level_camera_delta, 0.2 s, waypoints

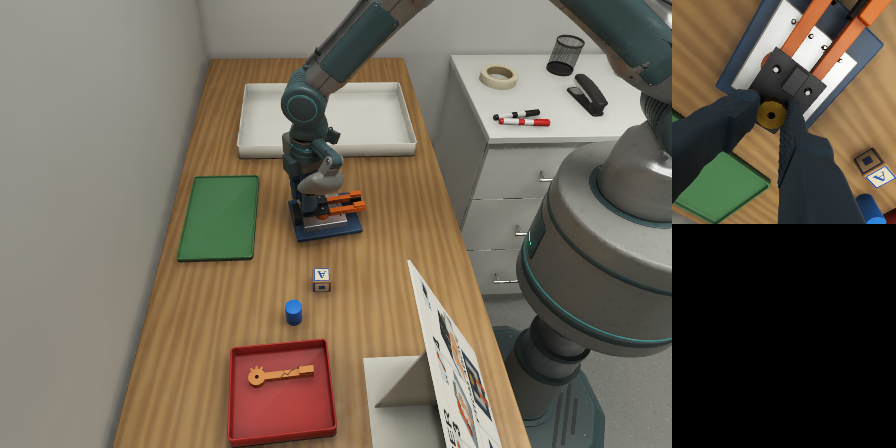R -39 671 691, 0 100 0, 54 0 -84, 23. Base. Camera 736, 2 73 69, 100 -3 0

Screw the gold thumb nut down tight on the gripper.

R500500499500501500491 B500500500
